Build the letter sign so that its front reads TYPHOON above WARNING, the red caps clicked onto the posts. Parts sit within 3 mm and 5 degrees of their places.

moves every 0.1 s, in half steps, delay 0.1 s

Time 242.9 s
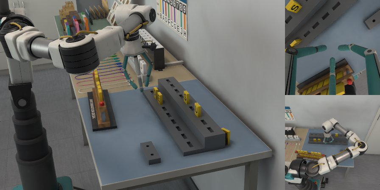C524 R493657614511599506415512449033t500476699i520512699m481511699e451590528

R541504491501596496500e516492518
R541504491501596496500e516494516
R542504489501596496500e519494523
R544504490501596496500
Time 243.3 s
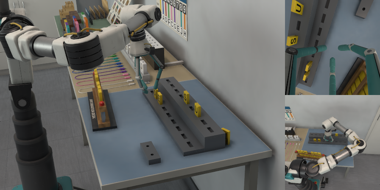C524 R500658612514599499401514501033t500476699i520512699m481511699e454589531

R543504492500596498500
R543504492498596498500
R543504492498596498500
R545504492499596496500
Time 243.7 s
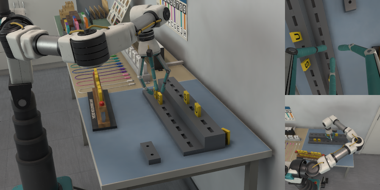C524 R507660610512599491416515552033t500476699i520512699m481511699e458589536

R544504490499596496500e526496536
R544504490496596497500
R546504490496596497500
R546506490496596497500
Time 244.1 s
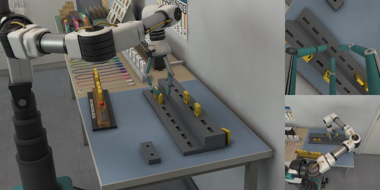C524 R515661607507599485456517588033t500476699i520512699m481511699e462588542

R546506488496596497500
R546504488496596497500
R546502488498594498500
R548504488498594500500
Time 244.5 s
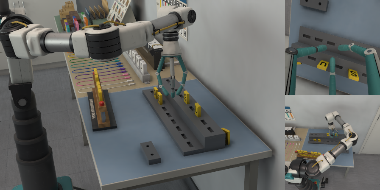C524 R522662605498598481509519598033t500476699i520512699m481511699e467589549

R550506486498594500500
R557508483496594499500e526508548
R561510480496590499500e526510550
R561520480498570500500e520514545
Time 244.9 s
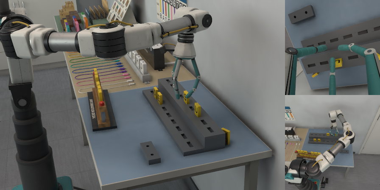C524 R531663602487598484558520579033t500476699i520512699m481511699e471591555

R552528485498548498500
R534530490498526498500
R515524494
R504512499
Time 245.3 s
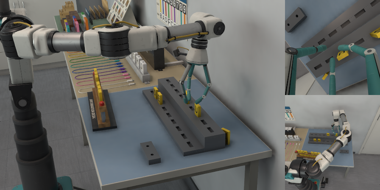C524 R539668600483598487577521560033t500476699i520512699m481511699e474593562

hold
hold
hold
hold
B502497500
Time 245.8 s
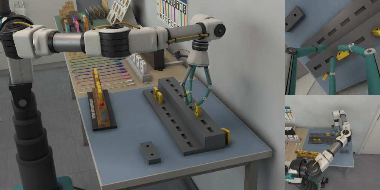C524 R539669600484598487578521560033t500476699i520512699m481511699e474594563

B508487500
B515473500
B522460500
B526453500
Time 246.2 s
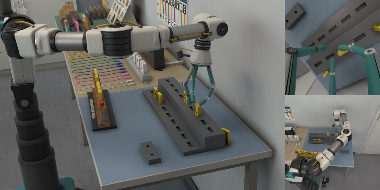C524 R543668597484598486578521560033t500476699i520512699m481511699e479594558

B527452500
B524457500
B520467500
R492492513 B513480500
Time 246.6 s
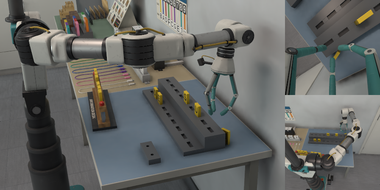C524 R561670577483598488578521560033t500476699i520512699m481511699e495594541

hold
hold
hold
hold
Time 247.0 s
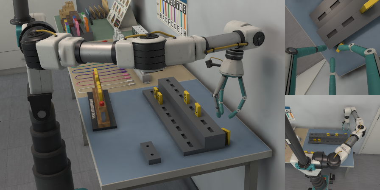C524 R564670574484598487577521560033t500476699i520512699m481511699e499593538

hold
hold
hold
hold
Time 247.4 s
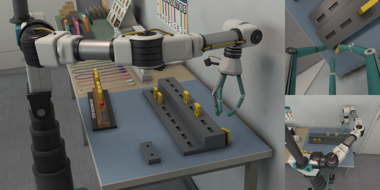C524 R564669574484598487577521560033t500476699i520512699m481511699e499594537

hold
hold
R498514502
R500534502
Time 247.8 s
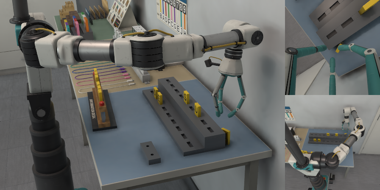C524 R564670574484598487578521560033t500476699i520512699m481511699e499594537

R500546502
R500544502
R498532502
R496522501
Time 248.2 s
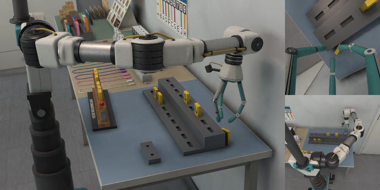C524 R565677574484598487577521560033t500476699i520512699m481511699e500597538

hold
hold
hold
hold
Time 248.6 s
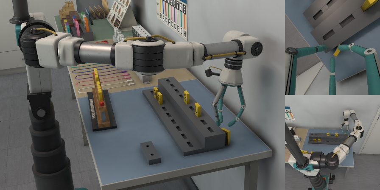C524 R565679574484598487578521560033t500476699i520512699m481511699e500598538

R498498500t500505500i505503500m495503500
Rt500509498
Rt500509497i505503500m494503500
Rt500509497i505503500m494503500
Rt500509497i504502500
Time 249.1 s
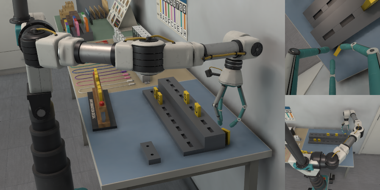C524 R565679574484598487578521560036t500486697i526515700m474515699e500598538

Rt500509497
Rt500509497
Rt500509496
Rt500508496
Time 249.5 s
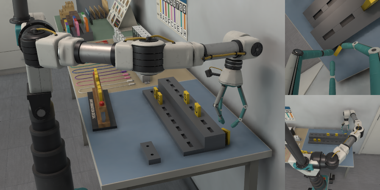C524 R565679574484598487578521560032t500500692i529517700m471517699e500598538

Rt500508496
Rt500508496
Rt500508496
Rt500508495
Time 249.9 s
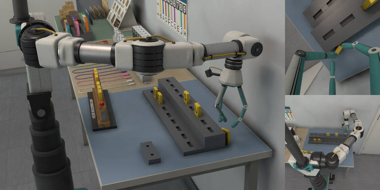C524 R565679574484598487578521560038t500510687i529517700m471517699e500598538

Rt500508495
Rt500508495
Rt500507495
R496496501t500507495
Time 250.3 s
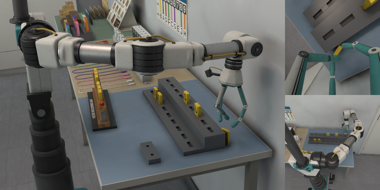C524 R565679574484598487578521560045t500521680i529517700m471517699e500598538

Rt500507495
Rt500507494
Rt500507494
Rt500507494
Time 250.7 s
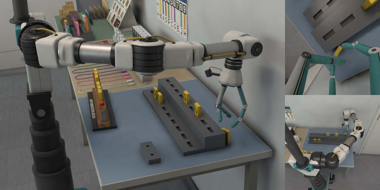C524 R565679574484598487578521560052t500530672i529517700m471517699e499598538

Rt500506494
Rt500506495
R496502501t500505496
R496512501t500505497
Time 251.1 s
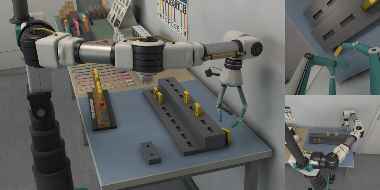C524 R565679574484598487578521560058t500540664i529517700m471517699e499598538

R496520501502500500500t500505497
R496520501t500505497
R496520501t500505496
R496524499t500505496
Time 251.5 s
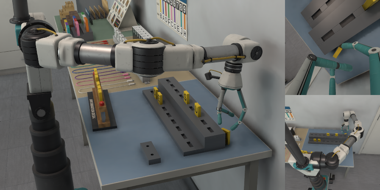C524 R565682574483598488577521560062t500546661i529517700m471517699e499600538

R498530500t500505496
R498536502t500504496
R498530502t500503497
Rt500502498
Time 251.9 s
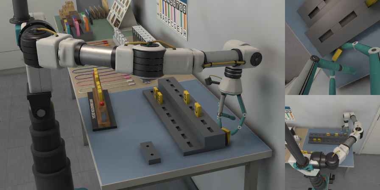C524 R564688574483598488577521560066t500552655i529517700m471517699e500602538

hold
R496500501
hold
hold
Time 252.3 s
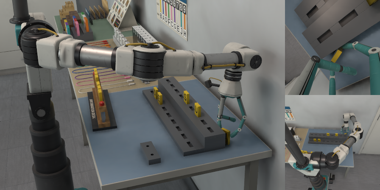C524 R564690574484598488577520560067t500553654i529517700m471517699e500603538

Ri495497500m505497500
hold
Rm505497500
hold
Ri499499500
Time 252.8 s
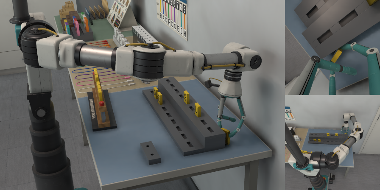C524 R564690574484598488577520560060t500553654i524514700m476514699e500603538

Ri498498500
Ri497497500
Ri496496499m501500500
Ri496496499
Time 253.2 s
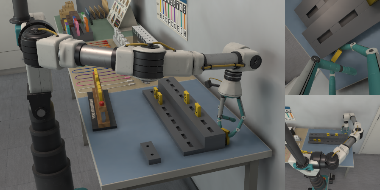C524 R564690574484598488577520560059t500553654i524514700m476513699e500603538

Rm502501500
Ri497497499m503501500
Ri497498499m504500500
Ri498499498m505500499
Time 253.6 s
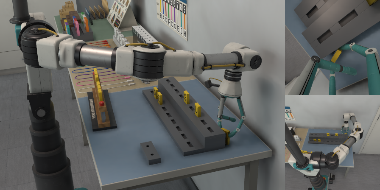C524 R564690574484598488578520560058t500553654i523513700m476514700e500603538

Ri499499499m506499499
R504494503i499500499
R514492504m505498499
R524490505498500500500i497500500m503498498
